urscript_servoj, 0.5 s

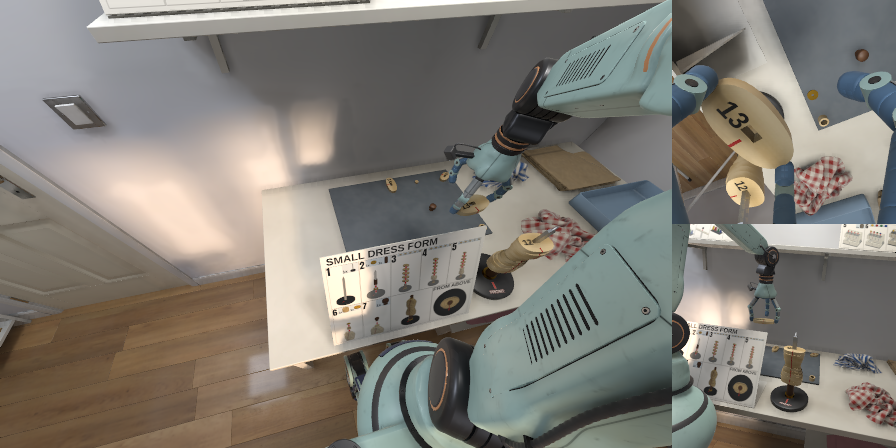R joints 34 0 114 8 57 16, 338 -205 309, 8 0 -100, 59 -81 4, 98, tips 0 -60 147, 44 25 147, -51 30 147. Torso joints 285. Base. Camera 42 194 725, 55 -13 -82, -22 -97 0
servoj([0.5878, 0.0045, 1.9829, 0.1417, 0.9879, 0.2818])
rq_move(80)
set_thumb([0.000, -0.060, 0.147])
set_index([0.044, 0.025, 0.147])
set_middle([-0.051, 0.030, 0.147])
set_torso([0.285])
set_base([0.000, 0.000, 0.0000])

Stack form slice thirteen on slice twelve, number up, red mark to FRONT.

servoj([0.9202, -0.0133, 1.9264, 0.1678, 1.0995, 0.0999])
rq_move(107)
set_thumb([0.000, -0.054, 0.147])
set_index([0.045, 0.026, 0.147])
set_middle([-0.046, 0.023, 0.147])
